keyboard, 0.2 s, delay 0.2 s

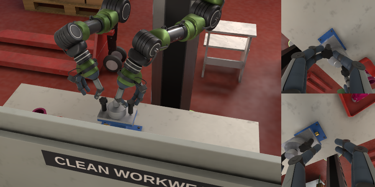R -193 806 916, 0 100 0, -81 0 58, 35, tips 0 -27 145, 12 25 146, -12 26 146. L -42 798 855, 0 100 0, -83 0 -56, 21, tips 0 19 144, 12 -19 146, -12 -19 146. Base. Camera 1835, 0 66 75, 100 1 0

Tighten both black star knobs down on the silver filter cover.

L> a1 f1 x15
